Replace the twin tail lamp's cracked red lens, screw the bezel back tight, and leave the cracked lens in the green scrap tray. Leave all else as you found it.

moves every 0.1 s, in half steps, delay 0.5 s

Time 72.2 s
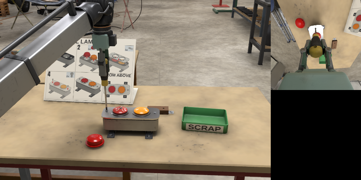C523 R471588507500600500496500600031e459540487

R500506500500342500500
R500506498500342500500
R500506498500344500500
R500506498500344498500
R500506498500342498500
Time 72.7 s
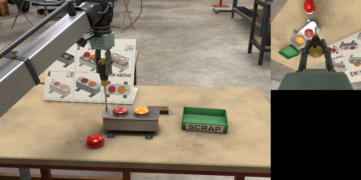C523 R471588507500600500409500542031e459540487

R502506500500342498500
R502506500500342500500
R502506500498342500500
R502506500500342500500
R502506500500342500500
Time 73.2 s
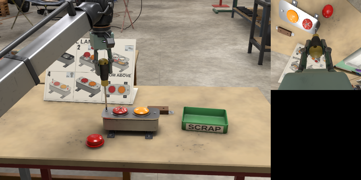C523 R471588507500600500420500440031e459540486

R502506500500350500500
R502506500500390500500
hold
hold
R500506502500492500500
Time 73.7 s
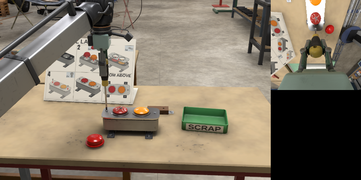C523 R471588506500600500517500401031e459540486

hold
hold
hold
R502482500500506500500
R506464499500518500500
